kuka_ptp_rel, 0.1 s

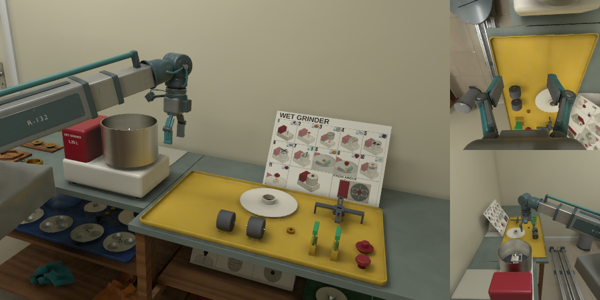R joints -50 102 61 88 -1 -105 -119, 429 444 244, -2 -6 -100, 20 98 -6, 75. Torso joints 637. Base. Camera 722 -640 654, -11 92 -37, 99 14 5

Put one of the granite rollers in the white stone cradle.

PTP_REL {A1 2.30, A2 -0.95, A3 3.0, A4 2.8, A5 -0.27, A6 0.86, A7 -2.36}
